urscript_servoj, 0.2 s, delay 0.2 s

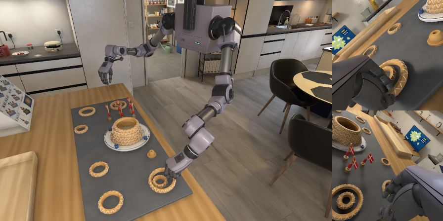R joints -2 46 115 53 -68 -8, 467 -396 1027, 0 0 -100, 90 44 0, 19, tips 15 30 124, 22 64 126, 5 64 126, -11 40 66, -27 38 59. L joints 27 22 61 46 -59 -44, 596 413 888, 3 -2 -100, -90 44 -4, 7, tips 15 -36 124, 21 -57 126, 5 -58 125, -12 -41 57, -27 -38 53. Torso joints 664. Base. Camera 1012 826 1583, -57 -63 -53, -75 66 1
servoj([-0.0314, 0.8033, 2.0018, 0.9319, -1.1913, -0.1468]) # right
rq_move(204) # right
set_thumb([0.015, 0.030, 0.124]) # right
set_index([0.022, 0.064, 0.126]) # right
set_middle([0.005, 0.064, 0.126]) # right
set_ring([-0.011, 0.040, 0.066]) # right
set_little([-0.027, 0.038, 0.059]) # right
servoj([0.4673, 0.3897, 1.0690, 0.7994, -1.0363, -0.7621]) # left
rq_move(237) # left
set_thumb([0.015, -0.036, 0.124]) # left
set_index([0.021, -0.057, 0.126]) # left
set_middle([0.005, -0.058, 0.125]) # left
set_ring([-0.012, -0.041, 0.057]) # left
set_little([-0.027, -0.038, 0.053]) # left
set_torso([0.664])
set_base([0.000, 0.000, 0.0000])

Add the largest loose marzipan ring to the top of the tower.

servoj([-0.0545, 0.7692, 1.9698, 0.9793, -1.1772, -0.3033]) # right
rq_move(205) # right
servoj([0.3962, 0.3823, 1.3445, 0.7933, -1.1634, -0.6717]) # left
rq_move(255) # left
set_thumb([0.017, -0.053, 0.118]) # left
set_index([0.020, -0.047, 0.121]) # left
set_middle([0.005, -0.050, 0.121]) # left
set_ring([-0.012, -0.042, 0.056]) # left
set_little([-0.027, -0.040, 0.051]) # left
set_base([0.000, 0.000, -0.0001])
